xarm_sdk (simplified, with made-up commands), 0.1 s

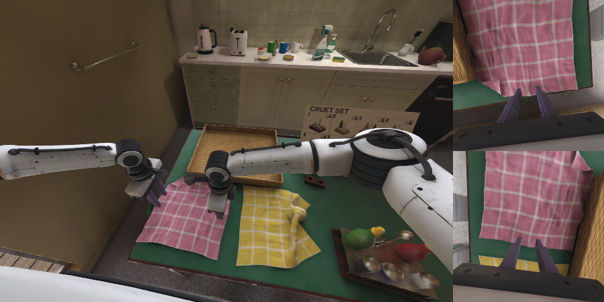R 377 69 43, 0 0 -100, 100 -3 0, 38. L 384 312 42, 0 0 -100, -100 3 0, 38. Base. Head 9 46. Camera 150 13 593, 69 11 -72, 16 -99 0
right.set_servo_cartesian([377.0, 68.8, 43.3, 179.9, -0.3, 88.5])
right.set_gripper_position(249)
left.set_servo_cartesian([383.6, 312.1, 42.2, -179.8, -0.1, -91.5])
left.set_gripper_position(253)
base.move(0.0, 0.0, 0.0)
head.move(9.2, 45.7)

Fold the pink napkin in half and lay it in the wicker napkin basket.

right.set_servo_cartesian([375.7, 70.0, 34.2, 179.9, -0.2, 88.7])
left.set_servo_cartesian([382.3, 309.7, 33.2, -179.8, -0.1, -91.4])
base.move(-0.1, 0.0, 0.0)
head.move(9.3, 45.7)
